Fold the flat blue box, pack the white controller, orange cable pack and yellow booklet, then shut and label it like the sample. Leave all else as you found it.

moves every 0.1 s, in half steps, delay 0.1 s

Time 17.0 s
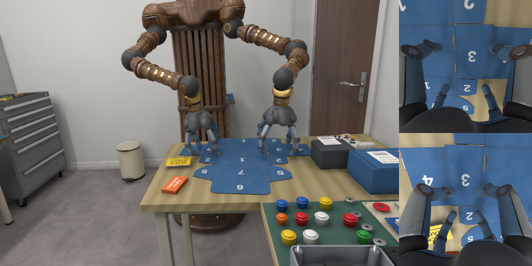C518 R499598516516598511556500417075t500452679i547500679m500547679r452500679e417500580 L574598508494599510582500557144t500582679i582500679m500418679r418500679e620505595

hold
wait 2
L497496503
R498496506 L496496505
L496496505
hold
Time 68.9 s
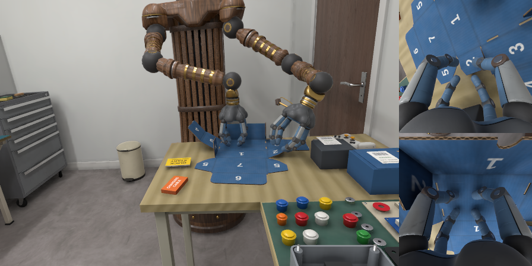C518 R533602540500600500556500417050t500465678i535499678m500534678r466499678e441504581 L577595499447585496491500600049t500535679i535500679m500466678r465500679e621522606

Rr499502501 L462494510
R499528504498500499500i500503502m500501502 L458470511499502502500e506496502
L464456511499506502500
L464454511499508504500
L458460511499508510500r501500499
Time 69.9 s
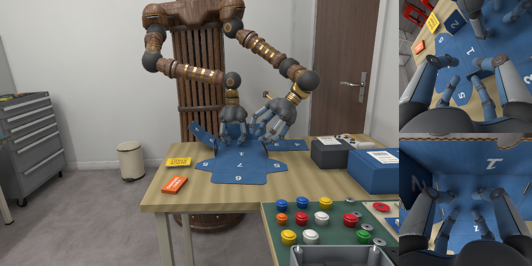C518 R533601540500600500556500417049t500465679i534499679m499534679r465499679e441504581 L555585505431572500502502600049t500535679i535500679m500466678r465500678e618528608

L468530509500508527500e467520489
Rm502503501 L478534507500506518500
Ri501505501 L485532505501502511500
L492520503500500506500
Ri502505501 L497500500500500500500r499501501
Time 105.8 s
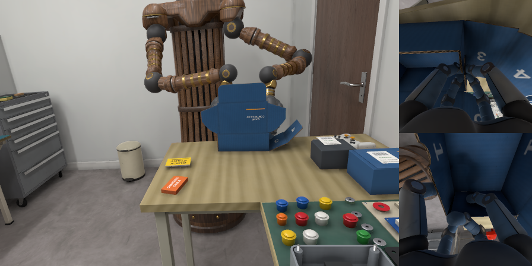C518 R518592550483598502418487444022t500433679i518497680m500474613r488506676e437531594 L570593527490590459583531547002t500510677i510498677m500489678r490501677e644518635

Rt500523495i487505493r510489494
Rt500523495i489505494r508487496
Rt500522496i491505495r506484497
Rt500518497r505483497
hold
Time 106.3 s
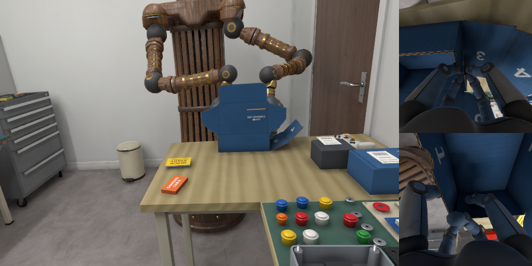C518 R518593550482598502417487446011t500443678i515496678m500474613r491512674e437531595 L570593527490591459582531548002t500510677i510498677m500489677r489501677e644518636

hold
hold
R500506500
R499514502
R500520503499504502500
R500524503t500489501i492504496
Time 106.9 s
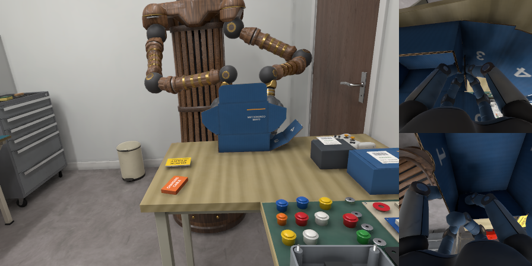C518 R518594550483598502417487446008t500446678i514497677m500474612r490512674e437532595 L570593527490590459582531548002t500510677i510498677m500489677r489501677e644518635

R500530503499506502500t500481501i491503495m500501504
R503536505t500477500i490503494m500502508
R505540510t500488499i490503494m500504513
R504540511t500504500i489503494
R504540511t500511500i489503493m501504513
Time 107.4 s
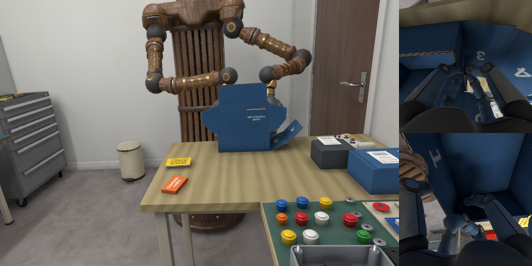C518 R518596549482598502416485448027t500425678i510496675m499472605r487509676e438532596 L570593527491591459582530548002t500510677i510498677m500489677r489501677e644518635

hold
hold
hold
R504538514t500485501i507500501m501504513r493500501
Rm502504514
Rt500489500i507500501m503504514
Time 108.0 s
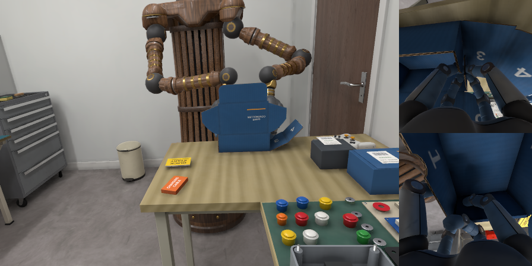C518 R518596549482598501415486449021t500431679i509495674m499472604r485509676e438533596 L570593527491590458582531548002t500510677i510498677m500489677r489501677e644518635

Ri507500500m504504513r493499500 Li464509471r533490474
Ri505500501r494498500
Ri503500501r498498499
Rr503500499
Rm502504514r505501499
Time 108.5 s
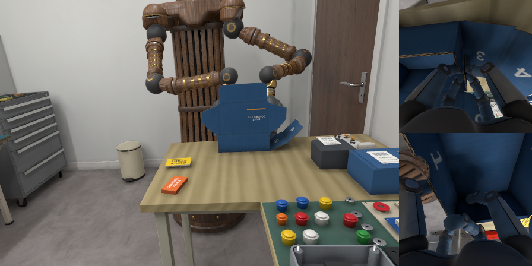C518 R519596549482598501415485449032t500420679i519495675m501472603r476508676e438533596 L570593527491590458582531548002t500510677i510498677m500489677r489501677e644518635

Rm501504514
Rm500504514r504500500
Rm499504514r506500499
Rr508500499
Rr508499497 Lt501482488i472504480m501529479r526497482
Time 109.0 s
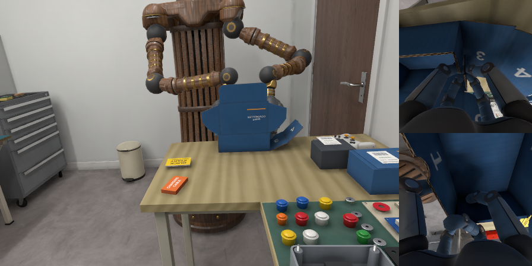C518 R519596549482598501415485449032t500420679i519495675m500472603r480509676e438533596 L570593527491591459582531548002t500510677i510498677m500489677r489501677e644518635

R499526513503500500500r508498496 Lt500494496i490503494m500511494r509497495
R499514513r504496497e502500501 Lt500501500i501500500m500499500r499500500
R499504510r501494498 Lt500501500m500499500
R498494509 Lt500501499i501500499m500499499r499499499
R496486507501498498500r499496499e497490492 Lt500501499i501501499m500499499r498499499
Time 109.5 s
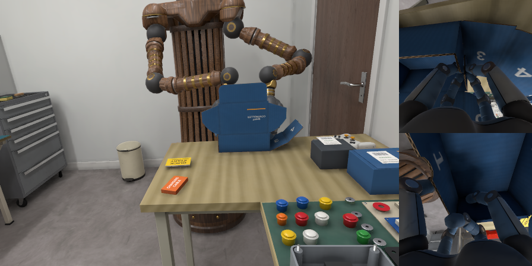C518 R519595550482598502415485449032t500420679i519495675m500473608r482511676e438532595 L570593527490591459582530548007t500513678i512497678m500486679r487502678e644518636

R497482503501494498500m499503510r500495498e492480485 L497498503500500500500t500505500i506501500m500495500r494499500
R497486500501486496500r502497498e486474483 Lt500511501i514502500m500489500r486498501
R497492497501476493500i499500500m500500499r502499498e482480487 Lt500517501i520502501m500484501r479498501
R495496493502468491500m500499495r501502500e481488494 Lt500519501i520501501m500481501r480499501
R494500492504466490500i499501501m501498494r500501502e481494497 Lt500518501i518501502m500481501r482500502
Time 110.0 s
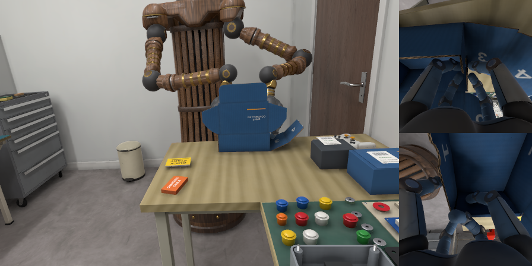C518 R519592550484599501421488440036t500420679i519495675m499476620r481506674e435528592 L570593527490591459582531548029t500525678i525499677m500476678r474500677e644518636

R494500492502464491500i499502502r503498501e479494497 Lt500512500i512500501m500486500r489500501
R492498493501464490500i498503502m500499498r503495501e480494496 Lt500506500m500492500
R495498493501464490500i498503502r503495502 Li503500500
R494498492502464491500i499502501r501496502
R494498492502464491500r499498503
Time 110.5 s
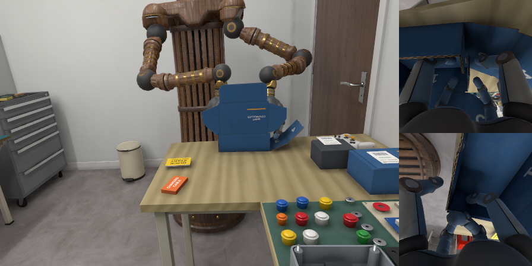C518 R518592547493600499446495416034t500420679i518498678m500474614r484502676e428527592 L570593527490591459582531548067t500543679i543500679m500457679r457500679e644518636

R494498492502464491500 L499498502
R495498493502464494500
R497498495501464496500e495484490 L499496502
R497500497501464498500
R498500496502464501500
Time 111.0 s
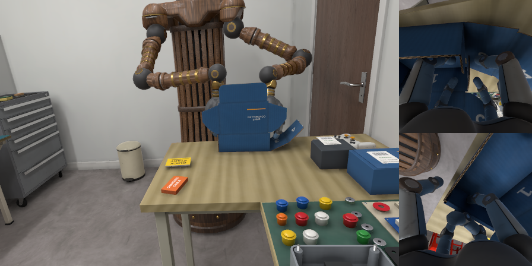C518 R517592545499600500478500402034t500420679i517499678m500474614r483501679e424524590 L570593527490591459582530548068t500544679i544500679m500456679r456500679e644518636

R498498496500464503500
R497498497500464503500
R497500497502462501500e505480488 L497496503
R498500496502464501500
R498498499500474500500
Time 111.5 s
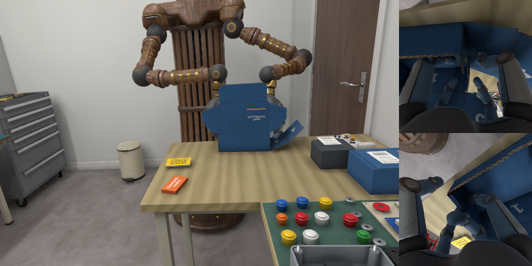C518 R517592543497600500514501401034t500420679i517499678m500474614r483501679e424520588 L570593527490591459582531548068t500544679i544500679m500456679r456500679e644518635

R500500500500482500500 L500494503
R499502502500486500500 L499484504
R499502502500490500500 L499470507
R499502502500494500500 L499452510
R499502502500494500500 L501438511
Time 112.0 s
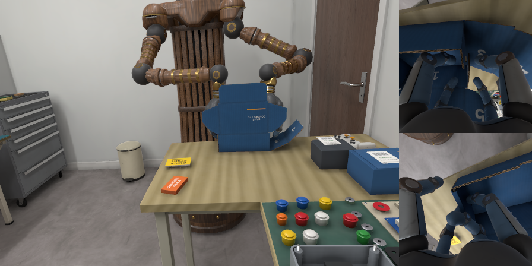C518 R517593542497600500532501405034t500420679i517499678m500474614r483501679e425518587 L570589528490591459582531548068t500544679i544500679m500456679r456500679e645517636

R499504504500492500500 L499438510
R500504503500492500500 L499448510
R499504502500492500500 L498470506
R499504502500492500500m501501501
R499506502500492500500m501501503
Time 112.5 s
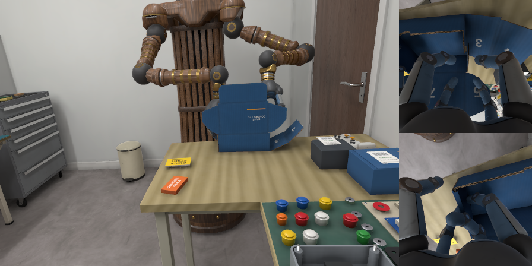C518 R517594542496600500539501408033t500420679i517499678m500474612r483500679e425518587 L570576530490591459582530548068t500543679i544500679m500456679r456500679e648511636

R499506504500492500500m501502505
R499508504500492500500m501503508r500500499 L497498503
R499510504500492500500m501504511
R499510504500494500500m500505513
R499512504500492500500r501500499
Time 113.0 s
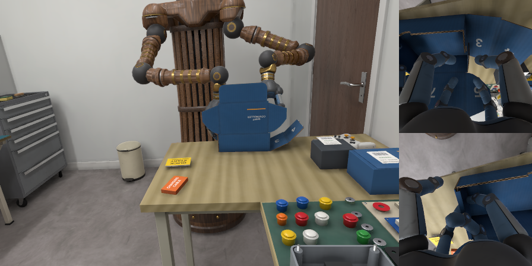C518 R517594542496600500545502411033t500420679i517499678m500473610r482500679e425518587 L570576530490591459582531548068t500543679i544500679m500456679r456500679e648511636

R499514504500492500500
R499516504500492500500r502500500
R499518504500492500500r503501500
R499518504500494500500m499505514r504502500e506500500
R499518504500496500500
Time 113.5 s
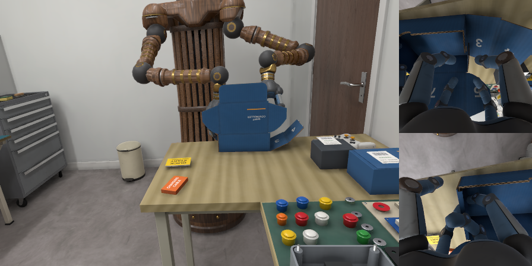C518 R518594542496600500552502415033t500420679i517500678m500473609r482499679e426517586 L570576530490591459582531548068t500543679i544500679m500456679r456500679e648511636

hold
R496518505m500502508r501502498
Rm501503510r500504498
Rm501504513r499505499
Rm501504514r501507498 L500496503500498500500
